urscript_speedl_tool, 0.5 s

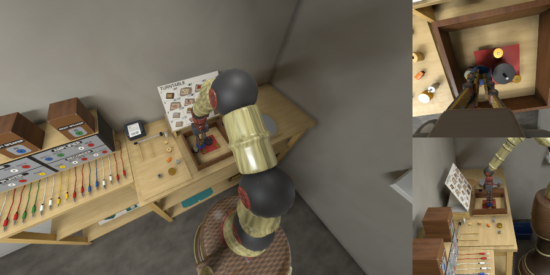R -34 804 554, 0 100 0, 94 0 33, 10. Base. Camera 899, 0 80 59, 100 0 0

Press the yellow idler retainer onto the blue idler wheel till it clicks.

speedl(in_tool([0.000, 0.000, 0.000, -0.01, 0.00, 0.00]), a=5)
rq_move(217)
set_base([0.000, 0.000, 0.000])
